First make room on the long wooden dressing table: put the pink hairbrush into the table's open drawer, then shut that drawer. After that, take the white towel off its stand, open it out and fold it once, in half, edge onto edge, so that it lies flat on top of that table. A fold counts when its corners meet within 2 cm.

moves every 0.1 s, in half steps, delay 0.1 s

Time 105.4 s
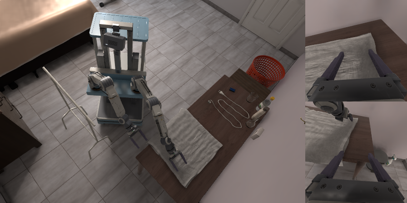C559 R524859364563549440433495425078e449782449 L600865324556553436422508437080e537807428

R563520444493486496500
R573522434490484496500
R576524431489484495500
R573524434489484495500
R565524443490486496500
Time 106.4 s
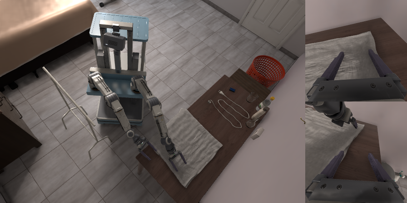C559 R545868346574541447446490416078e459813434 L600868325555554436422506438080e537808428

R504528501 L496530504500502508500
R503518503 L503522500
L508514494497500503500
L514508491497500500500
L517506491497500500500
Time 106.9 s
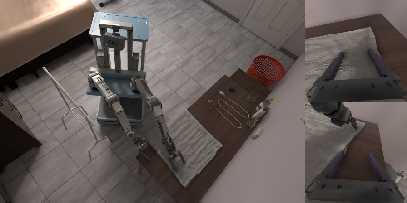C559 R546872346575540447446491416078e460816434 L600872324551556435420501439080e539810428

L518506490497500497500
L518506490
L514506491499500499500
hold
hold
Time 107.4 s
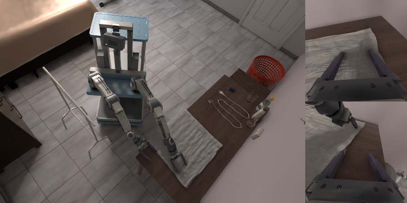C559 R546872346575540447446491416078e460816434 L603872323551554433420501440080e540814427

hold
hold
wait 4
L504506498
L507506496
L508506494499498499500
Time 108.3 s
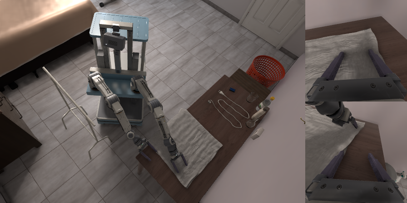C559 R546872346575540447446491416078e460816434 L603872322551554433420501440080e541815427

L508506494
L510506493
L510506493
L510506493500500497500
L508506494
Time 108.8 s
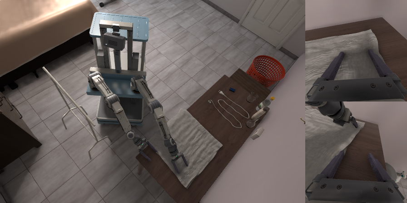C559 R546872346575540447446491416078e460816434 L604873321552553433421500439080e541817427

L507506496
hold
L504506498500498500500
L503506500
hold
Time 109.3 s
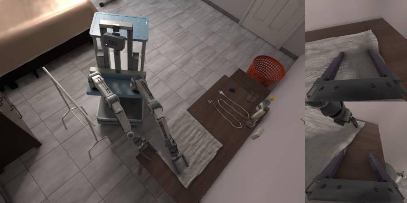C559 R546872346575540447446491416078e460816434 L605872320552553433421501439080e541819427

hold
hold
R496494502
R489476503500502503500
R478450512503504503500
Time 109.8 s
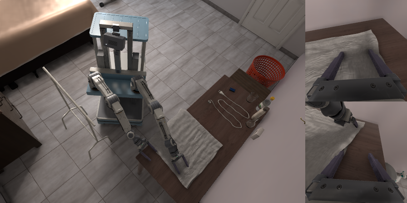C559 R546872346575540447446491416078e460816434 L605872320552552433421501439080e541819427

R467430526506504503500 L503506500
R452432554511504505500 L511506497499500499500
R442444577517504508500 L521506492496498496500
R438456590520504508500 L528506488491498495500
R442464591519504507500 L532506486491498495500
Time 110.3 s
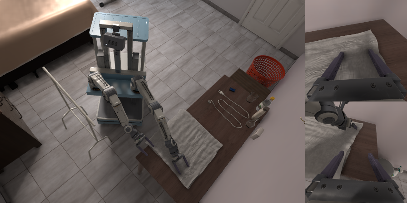C559 R538860354572546448444494418078e456798439 L607872319553551432421501439080e542820426

R453472576516502507500 L532506486490500493500
R465480558 L531506488490500493500
R478490535507500504500 L528506491489500495500
R489498517504500501500 L524502492489500495500
L514490497496500496500
